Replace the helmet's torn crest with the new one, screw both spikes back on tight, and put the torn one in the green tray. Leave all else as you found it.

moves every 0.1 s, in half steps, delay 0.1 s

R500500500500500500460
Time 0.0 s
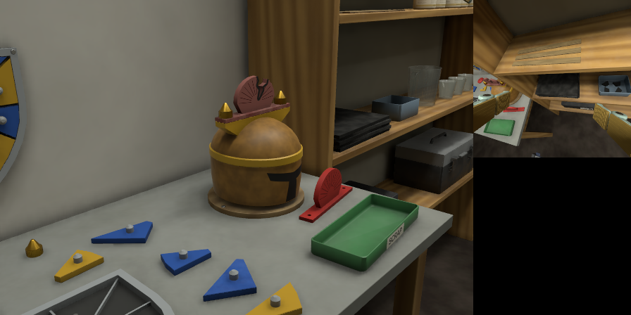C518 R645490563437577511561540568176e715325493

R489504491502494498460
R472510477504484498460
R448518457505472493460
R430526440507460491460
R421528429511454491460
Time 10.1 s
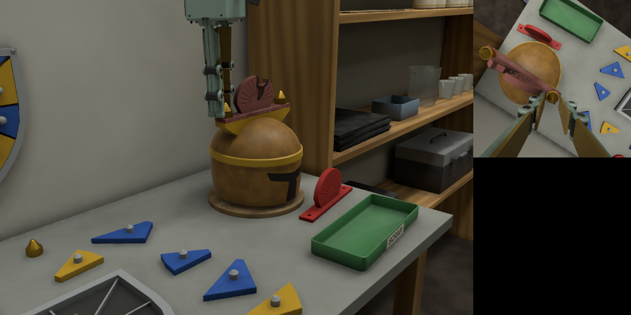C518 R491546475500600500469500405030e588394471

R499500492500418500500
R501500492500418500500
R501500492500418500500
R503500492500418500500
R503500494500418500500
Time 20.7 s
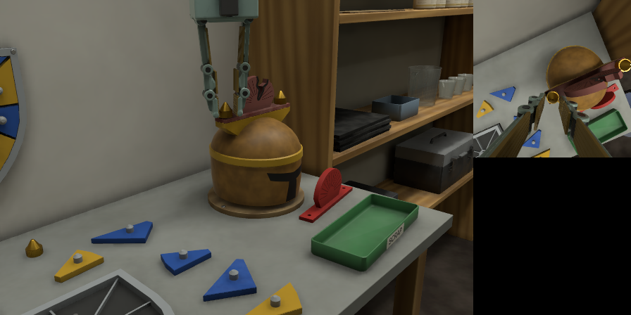C518 R494546472500600500600500508033e590392469

R492500501500584500500
R492502503500582500500
R492502503500582500500
R494500505500582500500
R494498505500582500500
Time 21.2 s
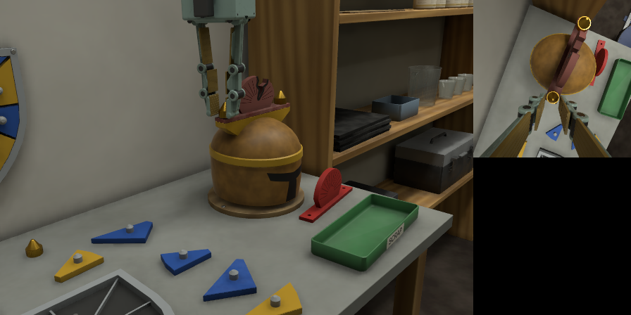C518 R492546472500600500578500437033e588394469

R495498507500582502500
R495500507500582502500
R497500506500582500500
R499500506500582500500
R499502508500582500500
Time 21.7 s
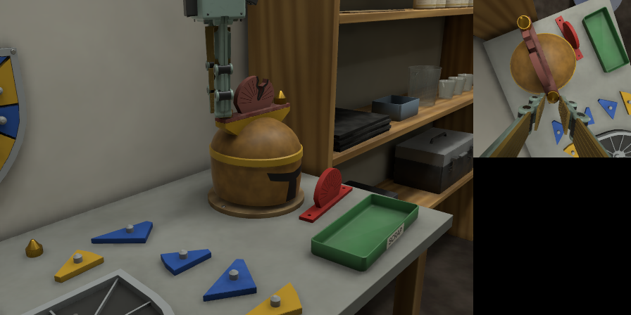C518 R491546474500600500513500401033e588394470

R501500508500582500500
R501500506500570500500
R502500504500538500500
hold
hold
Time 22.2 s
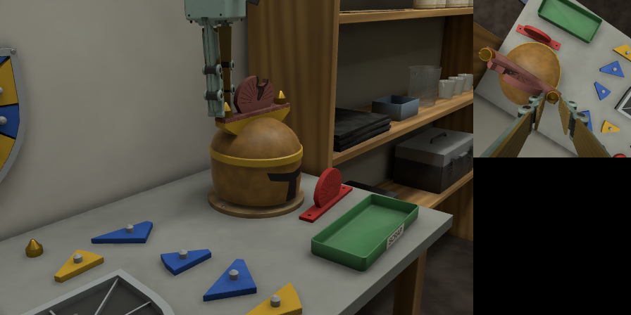C518 R491546475500600500466500406033e588394471

hold
R500500498500496500481
R500500498500488500500
R498500496500460500500
R497500494500434500500
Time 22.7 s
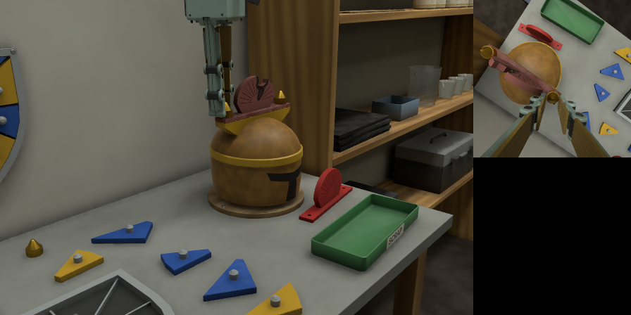C518 R491546475500600500473500404027e588394471

R499500492500420500500
R499500492500416500500
R501500492500416500500
R501500494500418500500
R503500494500418500500
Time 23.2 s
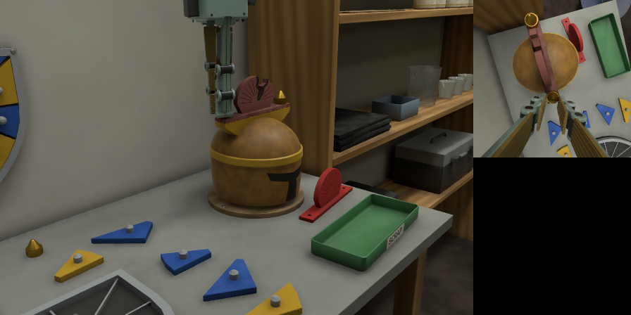C518 R491546473500600500551500414026e588394470

R503500494500418500500
R506500495500418500500
R506500495500418500500
R506500497500418500500
R508500497500418500500
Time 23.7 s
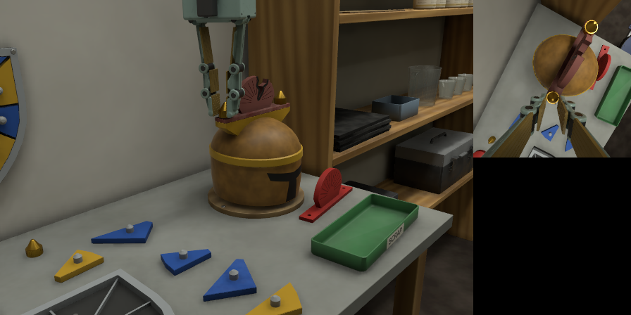C518 R493546472500600500594500466026e589393469

R508500499500418500500
R508500501500418500500
R506500501500430500500
R504500500500462500500
R500500500
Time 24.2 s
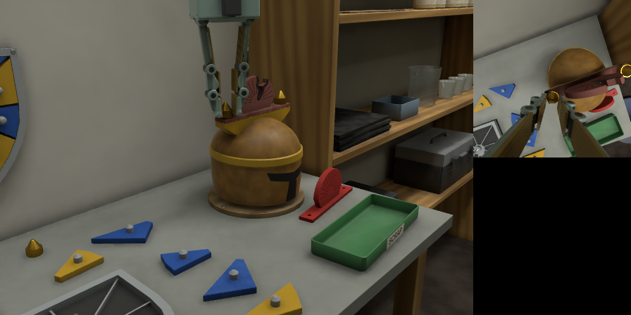C518 R495546472500600500594500534026e590391469

hold
hold
R500500500500504500510
R498500500500512500506
R496500498500538500500
R494500499500566500500
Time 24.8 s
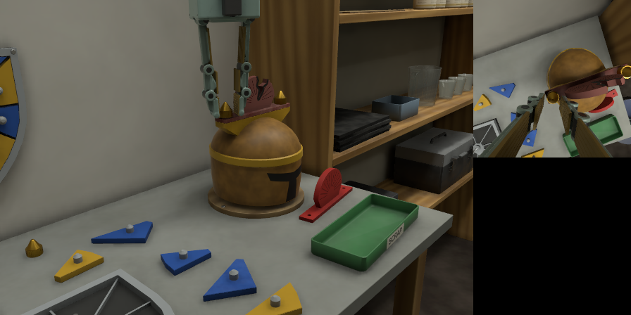C518 R494546472500600500597500522034e590392469

R492500499500580500500
R492500501500584500500
R492500503500582500500
R494500505500582500500
R494500505500582500500
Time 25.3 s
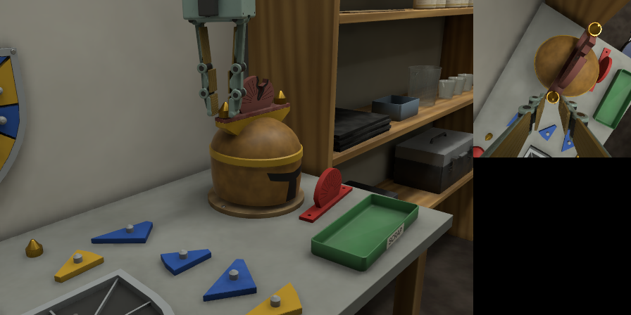C518 R492546472500600500590500457033e589393469

R494500505500582500500
R494500505500582502500
R495500507500582502500
R497500506500582500500
R497500508500582500500
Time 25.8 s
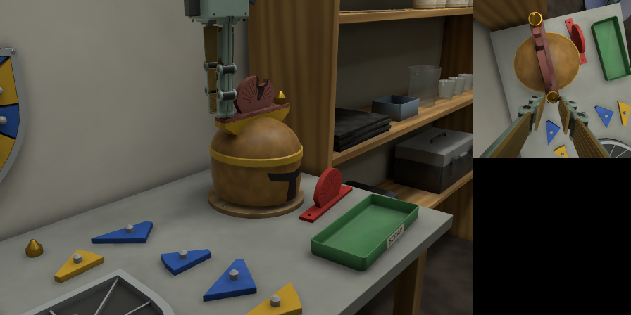C518 R491546474500600500528500404033e588394470

R499500508500582500500
R503498508500582500500
R503500506500570500500
R500500504500538500500
hold
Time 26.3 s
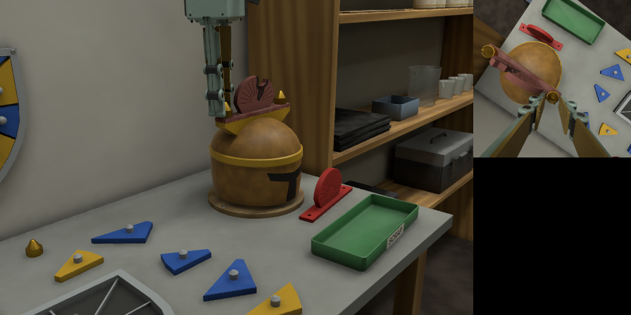C518 R491546475500600500466500406033e588394471

hold
hold
R500500498500496500481
R500500498500488500500
R500500496500460500500
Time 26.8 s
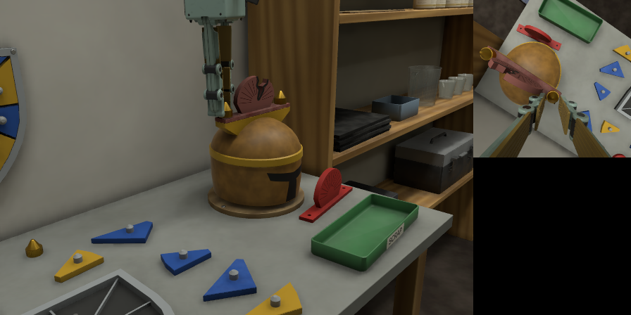C518 R491546475500600500470500405031e588394471

R499500494500434500500
R501500492500420500500
R501500492500418500500
R503500492500416500500
R503500494500416500500
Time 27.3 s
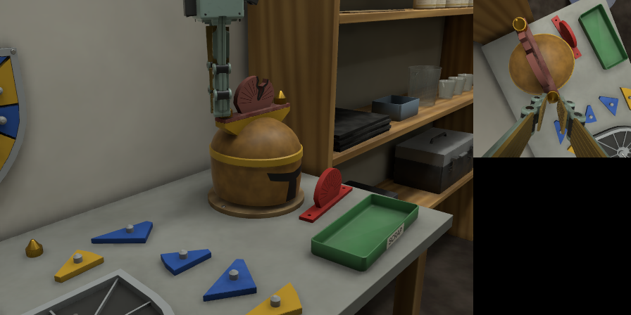C518 R491546473500600500538500407025e588394470

R505500493500418500500
R506500495500418500500
R506500495500418500500
R508500497500418500500
R508500497500418500500
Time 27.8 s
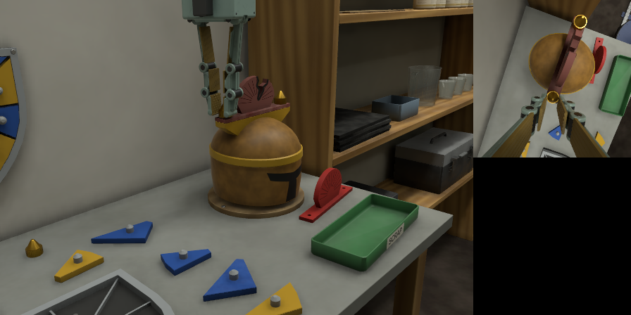C518 R493546472500600500591500459025e589393469

R508500499500418500500
R508500501500418500500
R508500501500418500500
R506500501500430500500
R502500502500462500500
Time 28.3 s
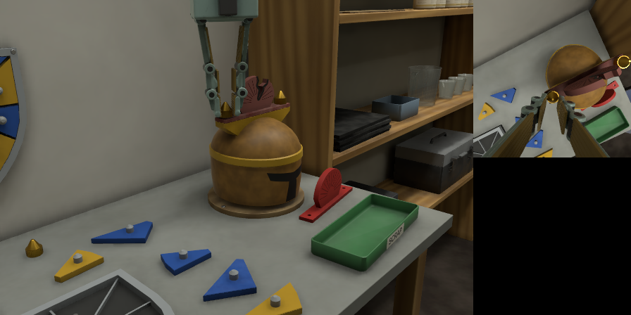C518 R495546472500600500595500530025e590392469

hold
hold
R498500500500504500510
R498500500500512500508
R496500500500540500500
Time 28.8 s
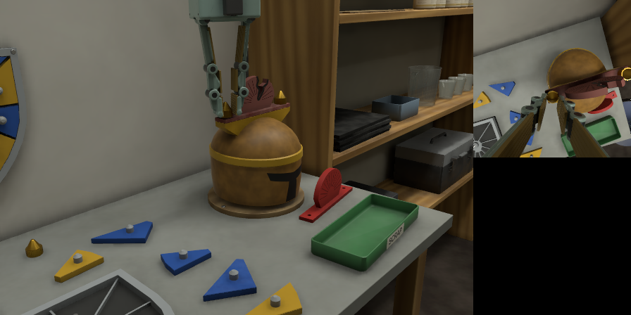C518 R495546472500600500594500533029e590391469

R494500501500568500500
R492500499500582500500
R492500501500582500500
R492500501500582500500
R492502503500582500500
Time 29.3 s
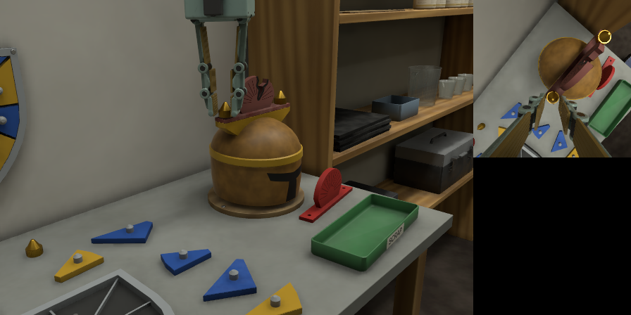C518 R493545472500600500596500471033e589393469

R494502505500584500500
R495500507500582500500
R495498507500582500500
R495500507500582500500
R497500506500582500500
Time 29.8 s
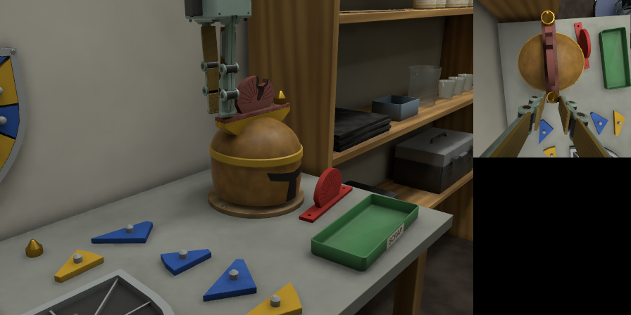C518 R491546473500600500542500409033e588394470

R499500506500582500500
R501500506500582500500
R501500508500582500500
R501500508500568500500
R500500504500538500500
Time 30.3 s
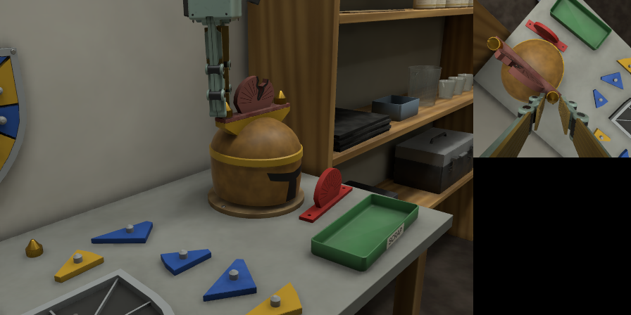C518 R491546475500600500476500403033e588394471

hold
hold
hold
R500500500500496500481
R500500498500488500500
R500500496500460500500
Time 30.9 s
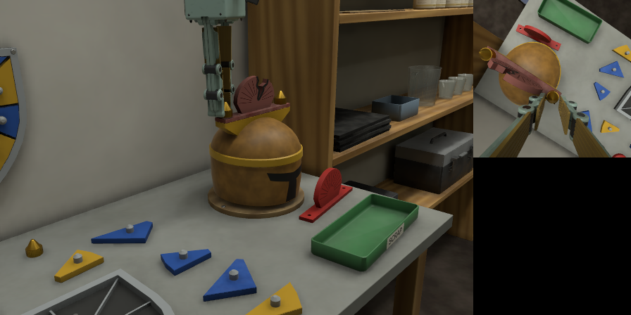C518 R491546475500600500468500405033e588394471

R499498494500434500500
R499498492500420500500
R501498492500416502500
R503498492500416502500
R503498494500418500500
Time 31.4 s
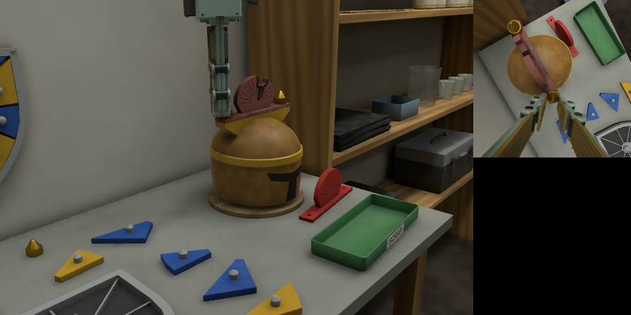C518 R491546473499600500531500405026e589393470

R503500494500418498500
R505500493500418498500
R506498495500418500500
R506498497500418500500
R508498497500418500500
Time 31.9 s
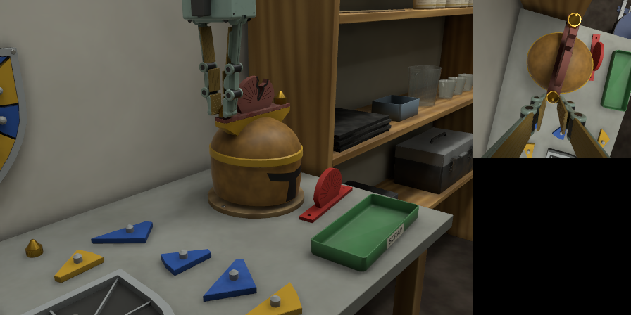C518 R492546472500600500584500445026e589393469

R508500499500418500500
R508500499500418500500
R508500501500418500500
R506500501500432500500
R502500502500462500500
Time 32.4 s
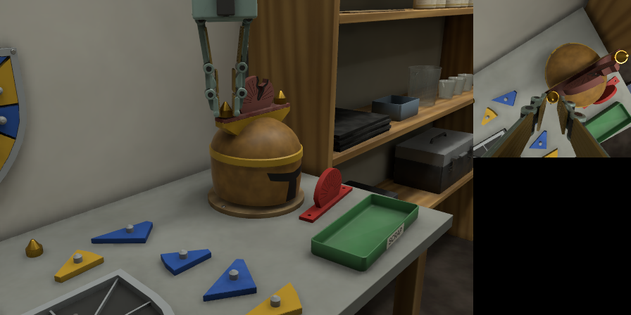C518 R494546472499600500597501525026e590391469

hold
hold
R500500500500504500510
R498500500500514500507
R496500500500540500500
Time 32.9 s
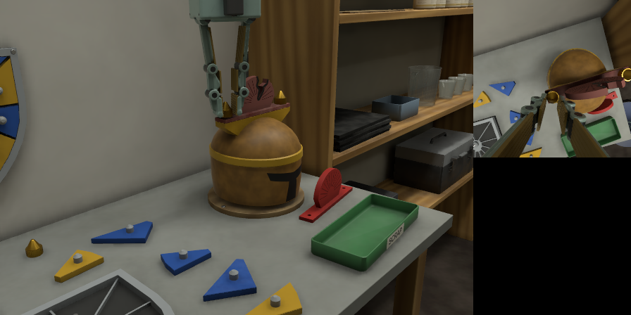C518 R495546472500600500594500533026e590391469

R494500499500566500500
R492498499500580500500
R492498501500584500500
R492500503500584500500
R492502503500582500500
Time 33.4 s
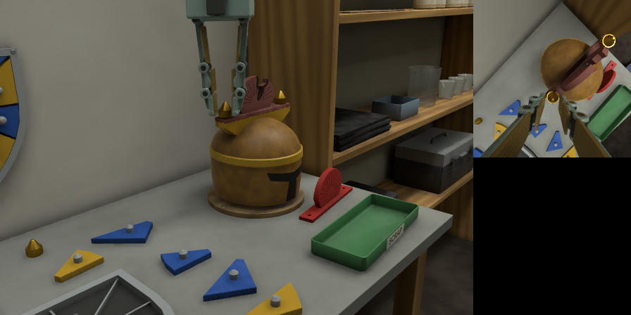C518 R493545472500600500595500470033e589393469

R494502505500582500500
R494500505500582500500
R495500507500582500500
R495500507500582500500
R497500506500582500500
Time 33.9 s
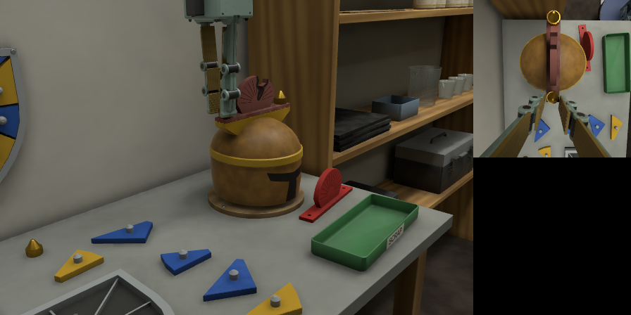C518 R491546473500600500555500416033e588394470

R499498506500582500500
R501500508500582500500
R501500508500580500500
R501500506500568500500
R500500504500538500500
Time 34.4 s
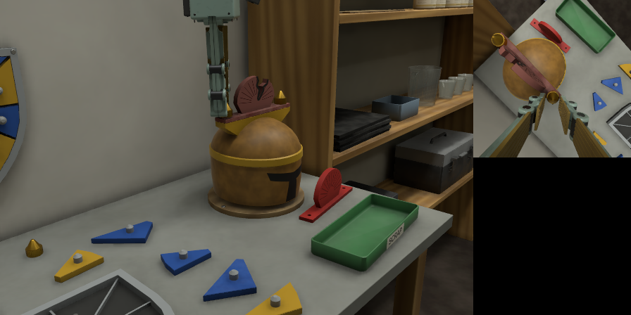C518 R491546475500600500476500403033e588394471

hold
hold
hold
R500500500500496500481
R500500498500488500500
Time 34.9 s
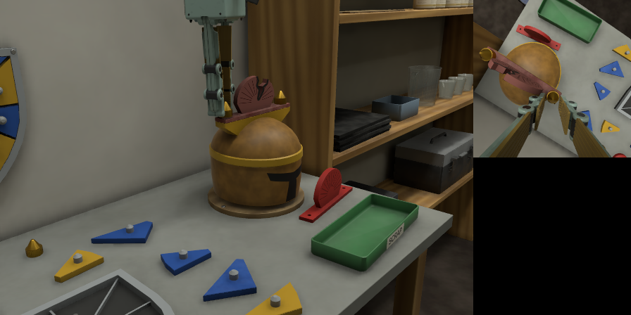C518 R491546475500600500467500406033e588394471

R500500496500460500500
R499500492500434502500
R501500492500420500500
R501500492500416500500
R503500494500418500500
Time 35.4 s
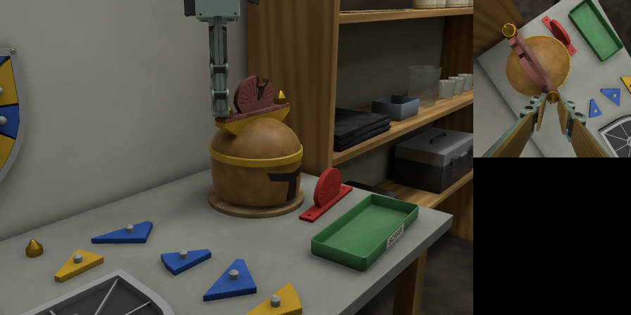C518 R491546474500600500523500403027e588394470

R503500494500418500500
R505500493500418500500
R505500493500418500500
R506500495500418500500
R506500497502418500500
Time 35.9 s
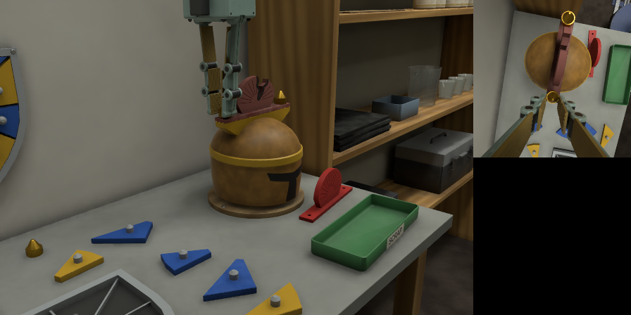C518 R492546472499600500584500445027e589393469

R508500497502418500500
R508500499500416500500
R508500499500418500500
R508500501500418500500
R506500501502430500500
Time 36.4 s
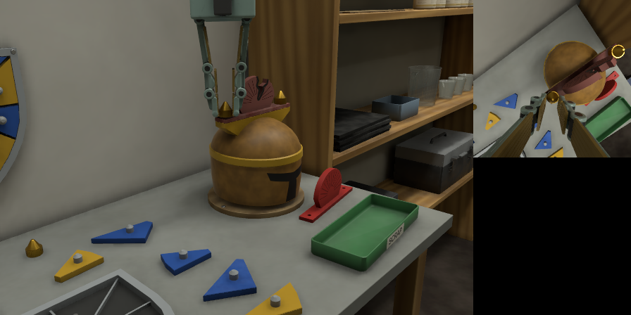C518 R494545472500600499598500518027e590392469

R504500502502462500500
hold
hold
R500500500500504500510
R498500500500512500506
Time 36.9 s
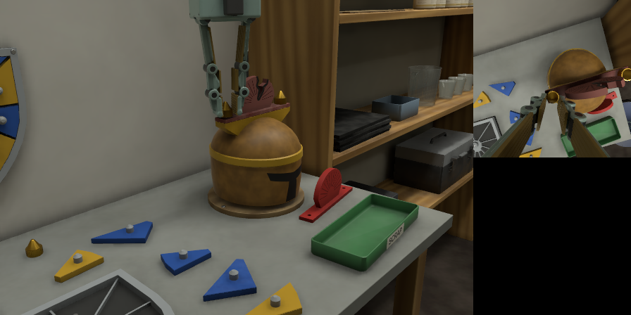C518 R495546472500600500594500534027e590391469

R496500500500538500500
R494500501500564500500
R492500501500578500500
R492500503500582500500
R494500503500580500500
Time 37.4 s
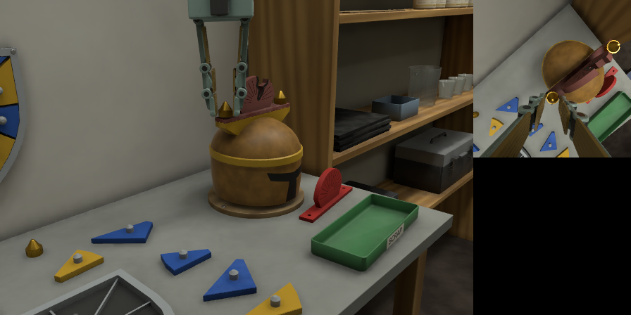C518 R493545472500600500599500487033e590392469

R494500505500580500500
R494500505500580500500
R496502504500580500500
R498500504500580500500
R499500506500580500500
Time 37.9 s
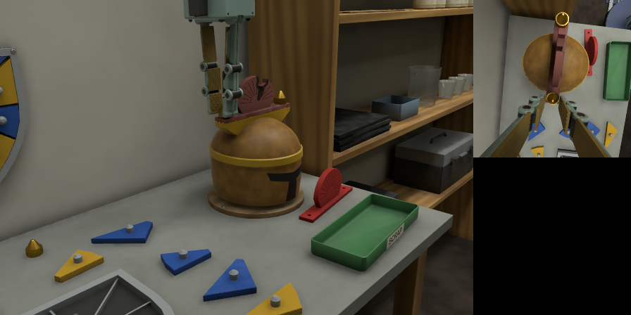C518 R492546473500600500558500419033e589393470

R499500506500578500500
R498500504500578500500
R500498504500580502500
R502500504500576502500
R502500504500548500500
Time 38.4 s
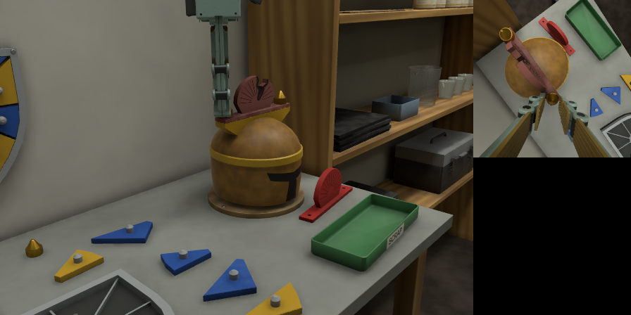C518 R492545474499600500489500401033e589393470

hold
hold
hold
R500500500500496500481
R500500498500488500500
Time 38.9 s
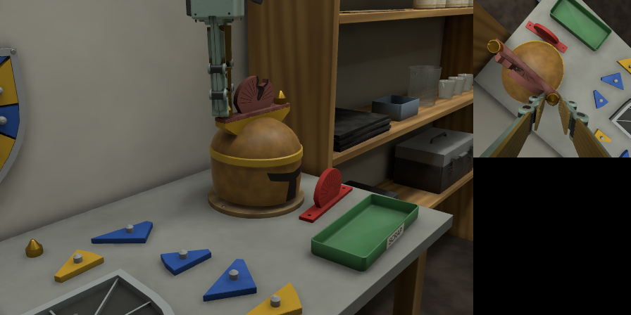C518 R492546475500600500483500401033e589393471

R500498498500462500500
R500498496500434500500
R500498496500420500500
R500498496500418500500
R502496496500418500500
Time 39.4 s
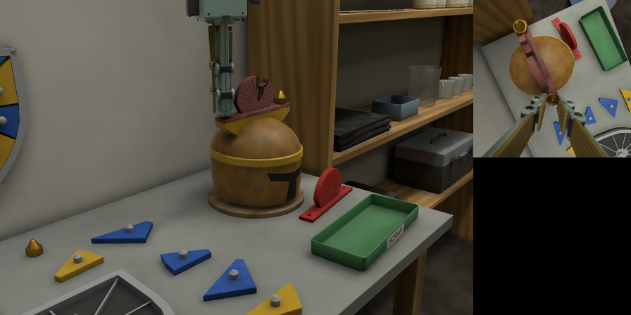C518 R492546474500600500538500407025e589393470

R502496496500418500500
R502496496500418500500
R504496498500418500500
R504494498500418500500
R504494498500418500500
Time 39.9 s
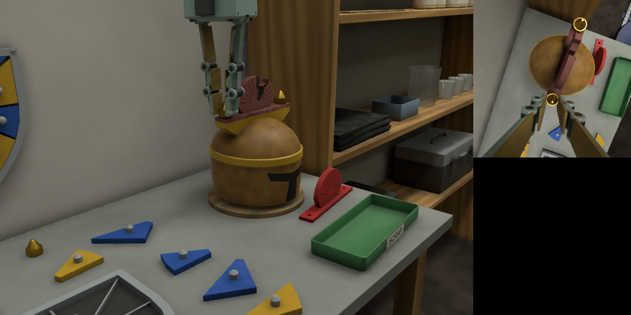C518 R493545473500600500591500459025e589392470

R504494500500418500500
R504494500500418500500
R504494500500434500500
R502494500500466500500
R500494500500490500500
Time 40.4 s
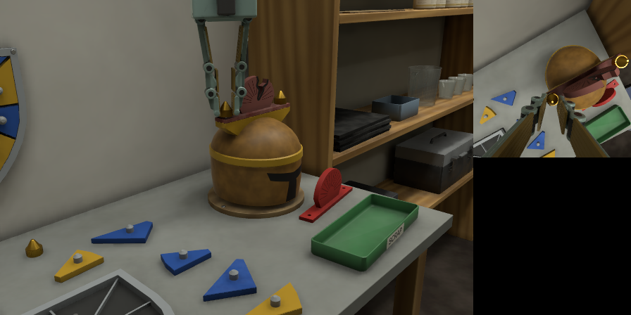C518 R494545473500600500598500518025e590392470

hold
hold
R500496500500502500510
R500498500500508500508
R498500500500532500500
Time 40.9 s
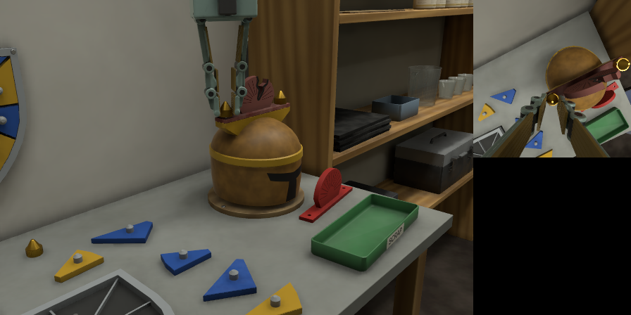C518 R494545473500600500599500516035e590392470

R498504500500558500500
R496504500500572500500
R496500500500572500500
R496500500500572500500
R498502500500568500500
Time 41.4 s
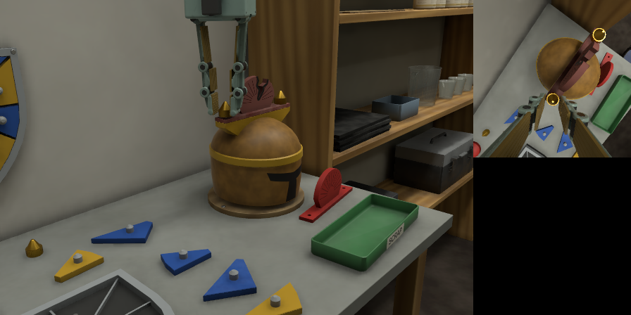C518 R493545473500600500590500457033e589392470

R498502500500542500500
R500502500500516500500
hold
hold
R500500500500498500481
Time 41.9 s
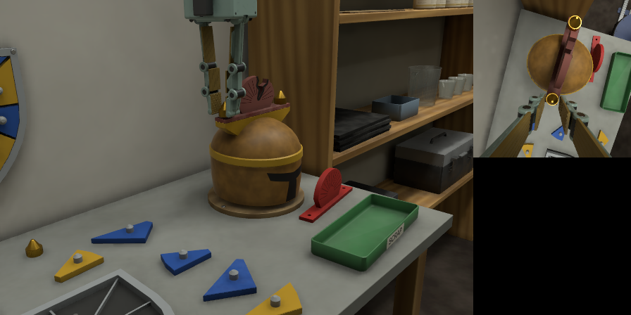C518 R493546473500600500580500440033e589393470

R500500500500492500500
R502498500500468500500
R502498500500442500500
R504496500500428500500
R504496500500426500500
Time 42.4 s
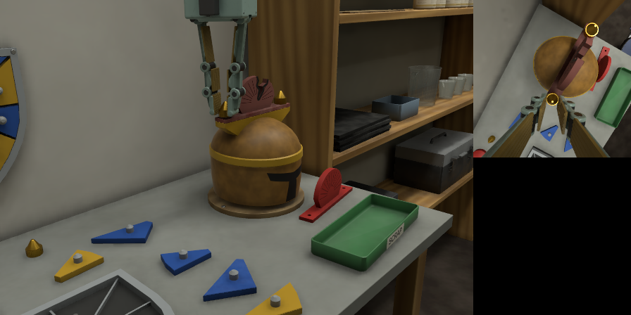C518 R493545473500600500596500473025e590392470

R504496500500428500500
R504496500500432500500
R502498500500456500500
hold
hold
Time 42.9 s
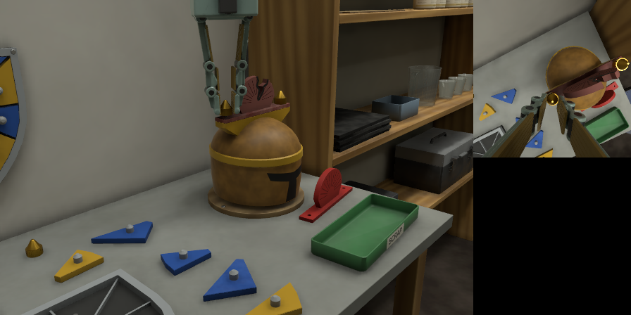C518 R494545473499600500598501519025e590391470

R500498500
hold
hold
R500496500
R500492500
R500488500
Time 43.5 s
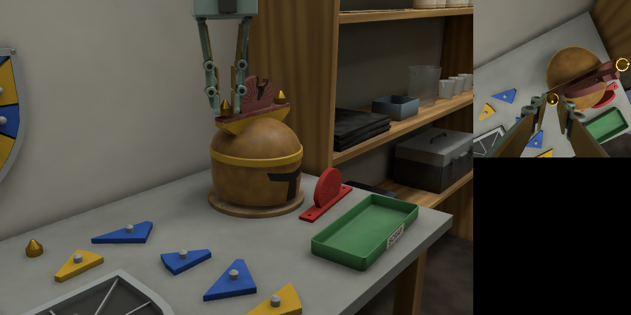C518 R494544473500600500598501519025e590391470

R500486500
R500480500
R500468500
R500448500
R502428496500502498500
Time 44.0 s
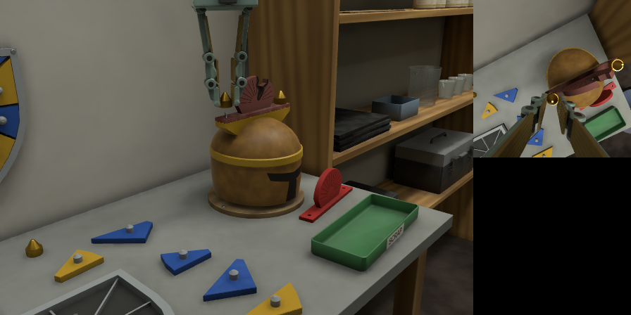C518 R494538473499600500598501518025e593387470

R504416480500512498500
R506420457500526498500
R510456431502544498500
R510492413502558498500
R511520403500562498500
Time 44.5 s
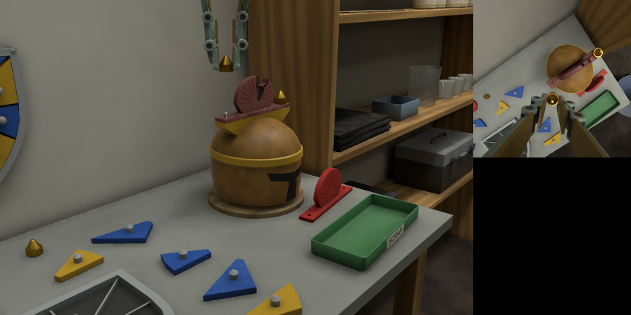C518 R495521465499600500600501500025e599380465

R513530402498562500500
R512560415498558500500
R509592429498554500500
R504622453498540500500
R502630480498524500500
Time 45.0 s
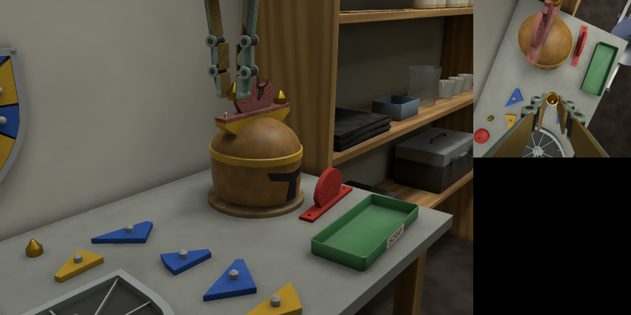C518 R498538440501600501583500444025e593388450

R501636494496514502500
R500636500496512502500
R500636502498512504500
R498636502500510502500
R500624502500508502500
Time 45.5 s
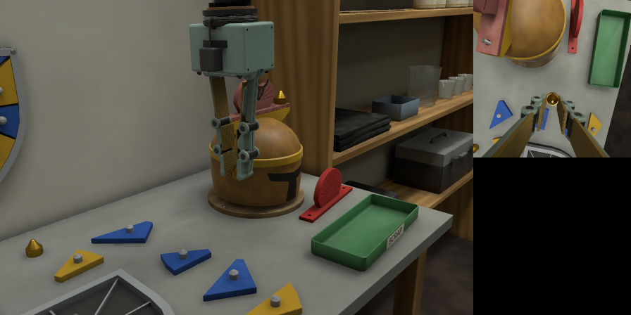C518 R499570438501600500575499434025e583404448

R500604502500508504500
R500576502
R500554502500502502500
R498536502
R500528500
